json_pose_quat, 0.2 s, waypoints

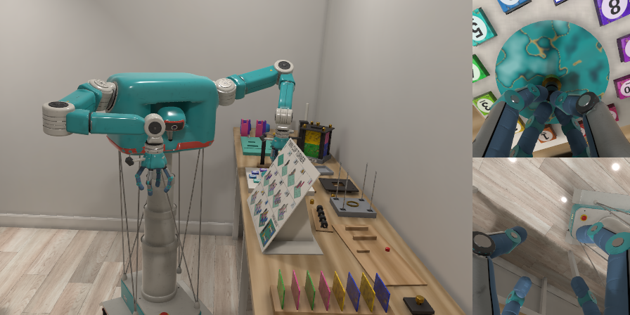R 410 -197 127, 0 0 -100, -78 62 0, 67, tips 0 -40 123, 41 0 123, 0 40 123, -40 0 123. L 260 448 88, 0 -1 -100, -99 15 0, 2, tips 0 8 123, 14 0 125, 0 -8 123, -14 0 125. Base. Camera 1711 -724 665, -80 52 -29, 53 85 6
{"right": {"position": [0.410, -0.197, 0.127], "rotation": [0.003, -0.433, 0.901, 0.001], "gripper": 0.067, "thumb": [0.000, -0.040, 0.123], "index": [0.041, 0.000, 0.123], "middle": [0.000, 0.040, 0.123], "ring": [-0.040, 0.000, 0.123]}, "left": {"position": [0.260, 0.448, 0.088], "rotation": [0.000, 0.651, -0.759, 0.003], "gripper": 0.002, "thumb": [0.000, 0.008, 0.123], "index": [0.014, 0.000, 0.125], "middle": [0.000, -0.008, 0.123], "ring": [-0.014, 0.000, 0.125]}, "base": [0.000, 0.000, 0.000]}

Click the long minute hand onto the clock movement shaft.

{"right": {"index": [0.040, 0.000, 0.123]}, "left": {"position": [0.260, 0.447, 0.089], "gripper": 0.003, "index": [0.008, 0.000, 0.123], "ring": [-0.009, 0.000, 0.123]}}
